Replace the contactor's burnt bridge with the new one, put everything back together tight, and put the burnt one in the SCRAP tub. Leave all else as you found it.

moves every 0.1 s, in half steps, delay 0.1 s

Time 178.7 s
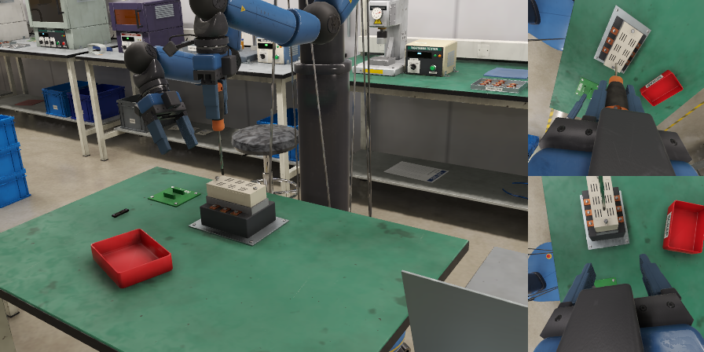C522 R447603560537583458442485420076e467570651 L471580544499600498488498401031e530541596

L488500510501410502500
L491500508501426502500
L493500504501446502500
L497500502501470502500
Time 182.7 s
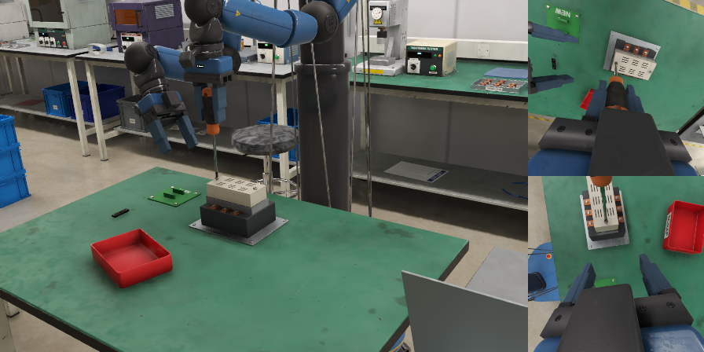C522 R447603560537583458442485420076e467570651 L468583546499600498583500445031e529541597

L500488500502436499500
L501492502500404500500
L503498501499392498500
L501500502500390500500
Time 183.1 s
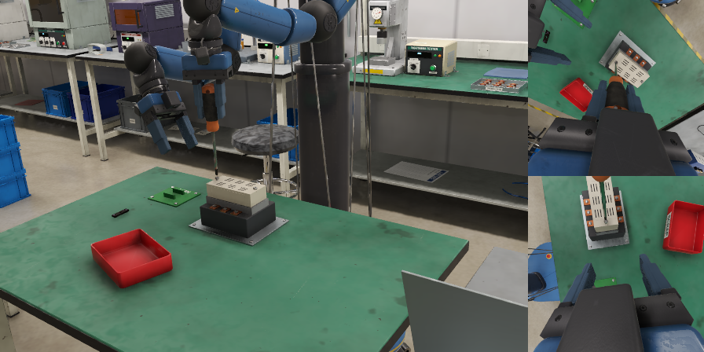C522 R447603560537583458442485420076e467570651 L469581546501600498600499505031e528540596

L500498500500390500500
L501498502500390500500
L501498502500390500500
L500500500500390500500
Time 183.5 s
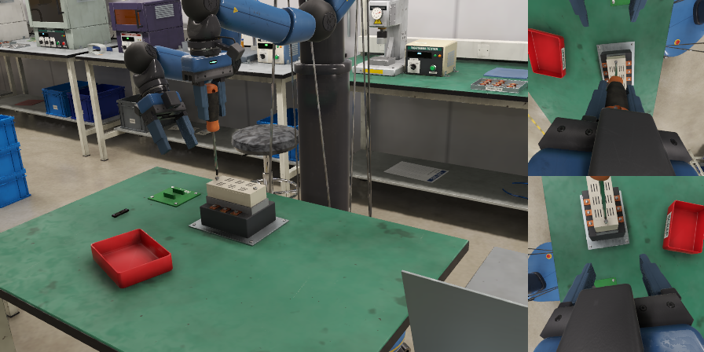C522 R447603560537583458442485420076e467570651 L469581546501600499563500577031e528540596

L500500500500390500500
L501498502500390500500
L501498502500390500500
L500498500500390500500
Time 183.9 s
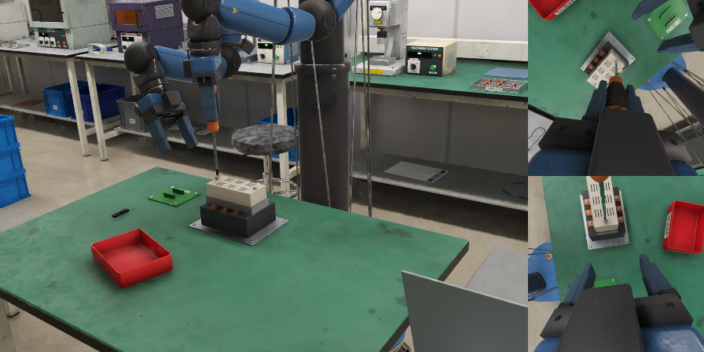C522 R447603560537583458442485420076e467570651 L469581546502600500485500599031e528539596

L500498500500390500500
L500498500500390500500
L500500500500390500500
L498500501500398500500
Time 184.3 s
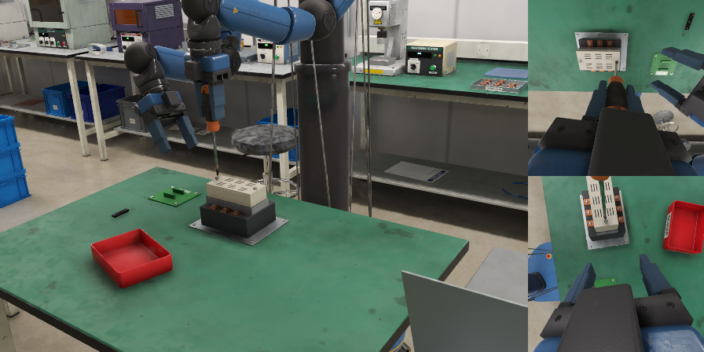C522 R447603560537583458442485420076e467570651 L469581546501600502417500555031e528539595

L499498503501436502500
L501498502
hold
hold
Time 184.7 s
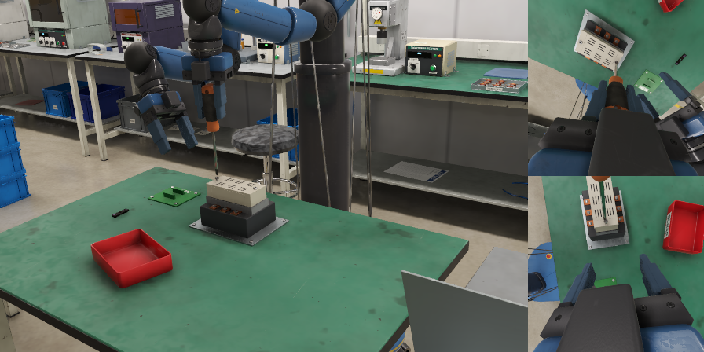C522 R447603560537583458442485420076e467570651 L469581546500600502405499530031e528539595

L499500498499454498500
L497500499499406498500
L498498501497390499500
L500498500497390499500
